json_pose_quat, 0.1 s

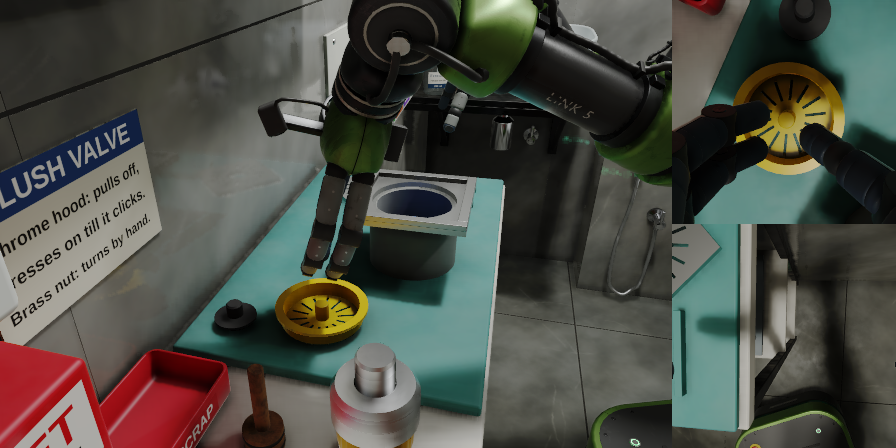R 555 -233 945, 34 -1 -94, -27 -96 -9, 126, tips 0 -75 146, 12 74 147, -12 74 147. L 784 149 935, 29 13 -95, -2 -99 -14, 17, tips 0 18 146, 12 -17 147, -12 -16 147. Camera 804 585 1199, -7 -88 -47, -100 9 -3
{"right": {"position": [0.555, -0.233, 0.945], "rotation": [0.021, -0.974, 0.143, -0.173], "gripper": 0.126, "thumb": [0.000, -0.075, 0.146], "index": [0.012, 0.074, 0.147], "middle": [-0.012, 0.074, 0.147]}, "left": {"position": [0.784, 0.149, 0.935], "rotation": [0.068, -0.987, 0.019, -0.147], "gripper": 0.017, "thumb": [0.000, 0.018, 0.146], "index": [0.012, -0.017, 0.147], "middle": [-0.012, -0.016, 0.147]}}

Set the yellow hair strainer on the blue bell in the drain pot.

{"right": {"position": [0.555, -0.234, 0.945]}, "left": {"position": [0.787, 0.152, 0.922], "rotation": [0.075, -0.985, 0.045, -0.147]}}
